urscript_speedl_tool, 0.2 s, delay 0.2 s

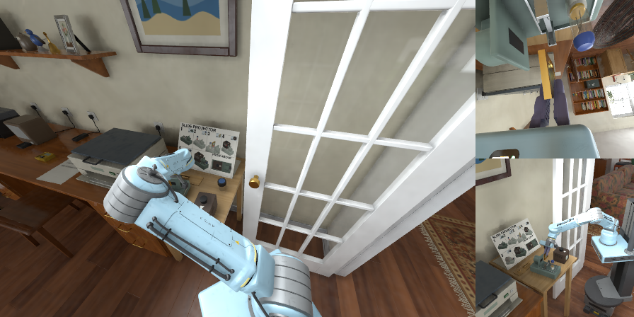R -362 565 530, -68 73 11, -16 0 -99, 7. Head -25 39. Camera 751, 0 63 77, 100 0 0

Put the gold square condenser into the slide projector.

speedl(in_tool([0.006, 0.000, 0.003, 0.00, 0.00, 0.00]), a=5)
rq_move(255)
set_head([0.00, 0.00])
